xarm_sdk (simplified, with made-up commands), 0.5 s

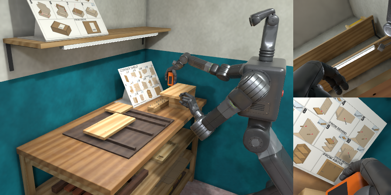R 660 -475 163, 4 -2 -100, 95 -30 5, 64, tips 15 7 124, 21 86 126, 4 86 125, -13 87 121, -28 89 109. L 455 -172 140, 97 -22 2, 2 -1 -100, 26, tips 15 -26 124, 24 -67 125, 6 -67 125, -10 -41 66, -21 -39 60. Base. Camera -50 1296 689, 43 -84 -34, -88 -47 3
right.set_servo_cartesian([660.4, -474.6, 162.6, 177.2, 0.6, 72.4])
right.set_gripper_position(565)
right.move_thumb(14.8, 7.4, 124.2)
right.move_index(21.1, 86.0, 125.5)
right.move_middle(4.2, 86.5, 125.2)
right.move_ring(-12.5, 86.8, 121.1)
right.move_little(-27.9, 88.9, 109.2)
left.set_servo_cartesian([455.1, -171.7, 140.1, -89.0, -0.1, -102.9])
left.set_gripper_position(234)
left.move_thumb(14.9, -25.8, 124.1)
left.move_index(23.8, -67.3, 125.0)
left.move_middle(6.3, -67.2, 124.9)
left.move_ring(-9.8, -40.6, 65.8)
left.move_little(-21.1, -38.9, 59.8)
base.move(0.0, 0.0, 0.0)

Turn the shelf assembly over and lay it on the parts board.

right.set_servo_cartesian([660.6, -475.5, 230.4, 177.2, 0.6, 72.4])
right.set_gripper_position(569)
right.move_thumb(14.9, 7.5, 124.2)
right.move_index(21.8, 86.4, 125.5)
right.move_middle(4.0, 87.0, 125.0)
right.move_ring(-12.5, 87.0, 121.1)
right.move_little(-27.8, 88.9, 109.2)
left.set_servo_cartesian([455.2, -171.6, 140.1, -89.0, 0.0, -102.9])
left.set_gripper_position(229)
left.move_thumb(15.2, -26.2, 123.5)
left.move_index(23.9, -67.0, 125.0)
left.move_middle(6.4, -67.4, 124.9)
left.move_ring(-9.8, -40.7, 65.4)
left.move_little(-20.8, -38.8, 59.9)
base.move(0.2, -0.2, 0.0)
